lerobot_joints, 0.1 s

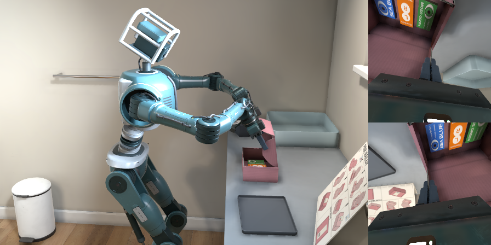R joints 81 31 -83 101 53 -83 71, 557 -100 963, 52 0 -85, 2 100 1, 2. L joints 85 32 -88 101 56 -81 76, 555 105 964, 52 2 -85, -7 100 -1, 2. Torso joints 390. Base. Camera 389 -1756 1599, -10 95 -31, 99 11 0
{"right_j1.pos": 80.8, "right_j2.pos": 31.0, "right_j3.pos": -82.9, "right_j4.pos": 101.0, "right_j5.pos": 53.0, "right_j6.pos": -82.8, "right_j7.pos": 71.1, "right_grip.pos": 2, "left_j1.pos": 85.1, "left_j2.pos": 31.6, "left_j3.pos": -88.1, "left_j4.pos": 101.2, "left_j5.pos": 55.7, "left_j6.pos": -80.9, "left_j7.pos": 75.9, "left_grip.pos": 2, "t1.pos": 390.0, "forward.pos": 0.0, "left.pos": 0.0, "turn_left.pos": 0.0}

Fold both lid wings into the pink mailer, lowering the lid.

{"right_j1.pos": 77.4, "right_j2.pos": 34.0, "right_j3.pos": -86.1, "right_j4.pos": 110.0, "right_j5.pos": 40.0, "right_j6.pos": -80.8, "right_j7.pos": 79.8, "right_grip.pos": 0, "left_j1.pos": 82.6, "left_j2.pos": 33.9, "left_j3.pos": -92.6, "left_j4.pos": 110.5, "left_j5.pos": 40.8, "left_j6.pos": -79.6, "left_j7.pos": 86.6, "left_grip.pos": 0, "t1.pos": 389.6, "forward.pos": 0.0, "left.pos": 0.1, "turn_left.pos": 0.0}
